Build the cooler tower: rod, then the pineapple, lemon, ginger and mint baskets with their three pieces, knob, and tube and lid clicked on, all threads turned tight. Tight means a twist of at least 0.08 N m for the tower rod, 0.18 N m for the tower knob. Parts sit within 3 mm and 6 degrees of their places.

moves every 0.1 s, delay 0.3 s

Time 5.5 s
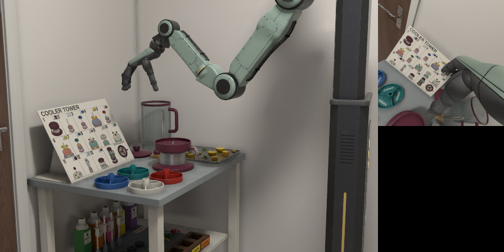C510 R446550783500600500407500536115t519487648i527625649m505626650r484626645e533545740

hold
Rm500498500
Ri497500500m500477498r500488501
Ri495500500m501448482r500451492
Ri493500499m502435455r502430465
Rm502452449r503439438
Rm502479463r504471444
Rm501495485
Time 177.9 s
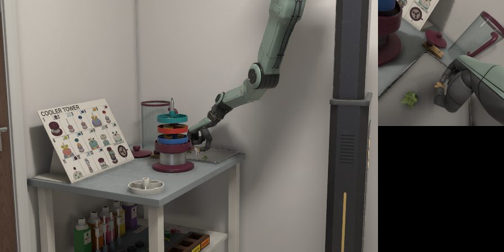C510 R505627832500600500412500547005t522537629i524570631m508552582r486549573e566537749

R475451472499476501500
R475452472499474500500
R474451471499473500500
R474451471499473501500
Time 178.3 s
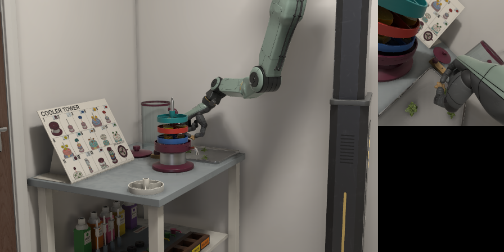C510 R498609823499600501403499525006t522537629i524570631m508553581r486550573e567540743

R474453469498473501500
R473457466498475500500
R470465463499477500500
R471480465499481500500
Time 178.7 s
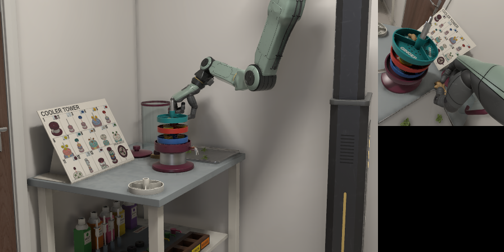C510 R487587810499600501401499486006t522537629i524570631m508553581r486550573e561538745

R476497472498487500500
R484506481498492500500
R493505493499496501500
hold
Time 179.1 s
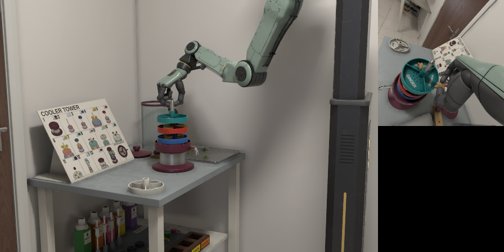C510 R475572794499600501412499453006t522537629i524570631m508553581r486550573e552534747

hold
hold
hold
R502506494t500504498
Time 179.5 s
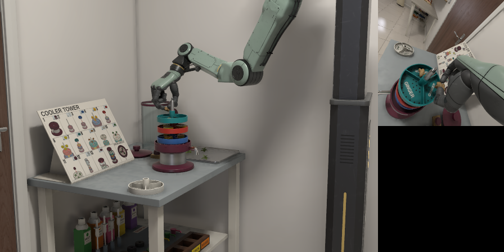C510 R471574789498600499416498446006t522537629i524570631m508553581r486550573e550533747

R504511490
R503514491
R502514495
R501510498
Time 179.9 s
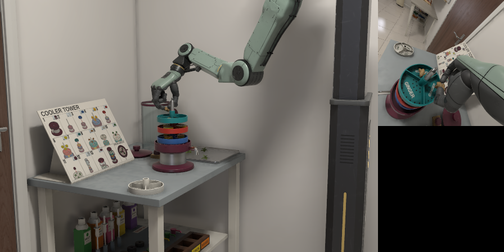C510 R471575788498600499415498447006t522537629i524570631m508553581r486550573e551534746

R500505499
hold
hold
hold
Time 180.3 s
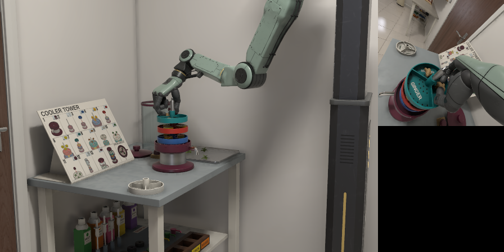C510 R472581786498600499416498447006t522537629i524571631m508553581r486550573e552536743

hold
Rt501502499
Rt500501500i500499500
Rt500499500i500501500
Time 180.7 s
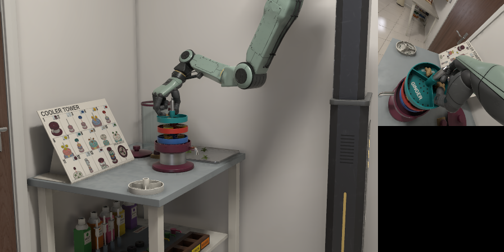C510 R472581785498600499415498447006t522537629i524571631m508553581r486550573e553536743

hold
Rt500499500i500502500
Rt500498500i499504500m500500502r500499501
Rt500498500i499505500m500499505r500499504
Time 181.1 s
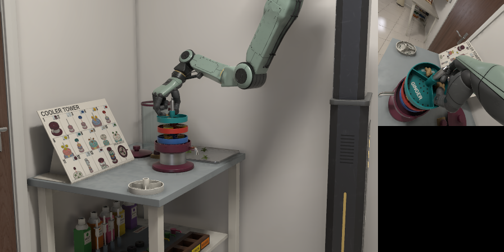C510 R472581786498600499415498447006t522536629i524571631m508553581r486550573e553536743

Rt500499500m500499506r500499505
R500498500t500501500m500500505r500499505
R500489500m499500503
R501481502m499500502r500500502
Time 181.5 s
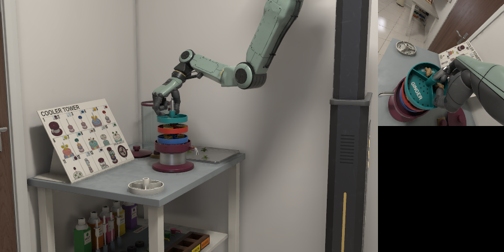C510 R472581786498600499415498447010t522534629i523576631m508552585r487549575e553536743

R506483510501504500500r500500501
R512489520502509500500
R520496533503515501500
R525501543504520501500
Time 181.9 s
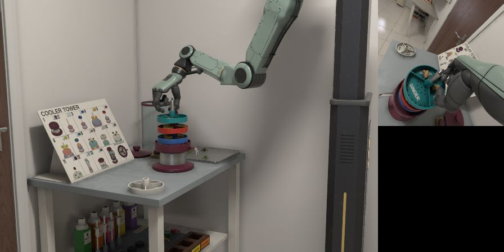C510 R472576786498600499415498447010t522536629i523577631m508552589r487549579e552535744

R527504546505523501500
R526504545506525501500
R525506543506526500500
R524507541507526500500
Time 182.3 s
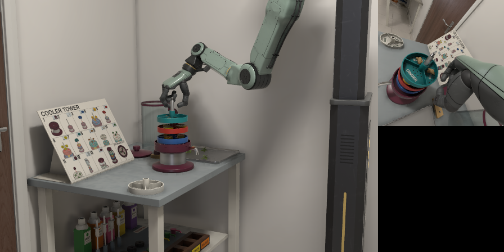C510 R481574803497600505404499471010t522536629i523577631m508552589r487548579e557537745

R523509540507526499500
R523511540507526498500
R522513540507526498500
R520516540506526497500
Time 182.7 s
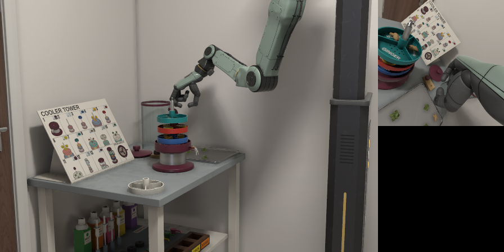C510 R492577822500599514401499510010t522536629i523577631m508552589r487548579e564539744

R517521541506526496500
R512525541506525496500
R505528536505521496500
R498527531504517497500
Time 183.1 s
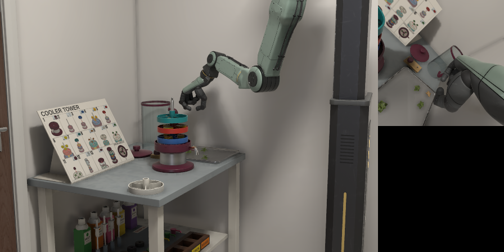C510 R502584841511598519412500548010t522536629i523577631m508552589r487548579e565539744

R496526527504515497500
R494523523504513497500
R494520518503510498500
R495512510502505499500
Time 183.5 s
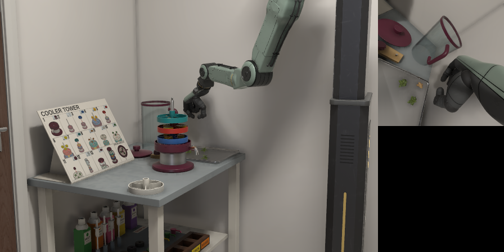C510 R505596857522596519432501573010t522536629i523577631m508552589r487548579e560534751

R497504503
R499500500501500500500
R500500500r500500501
hold
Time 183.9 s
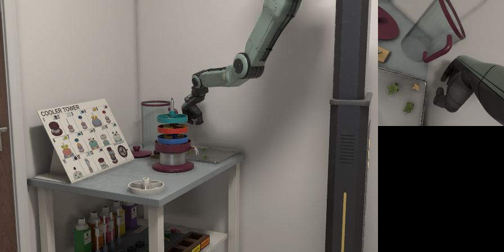C510 R503603863526595519441501581010t522536629i523577631m508552589r487548579e553528759

hold
R499501500
R500505500e500504500
R500512500e500513500
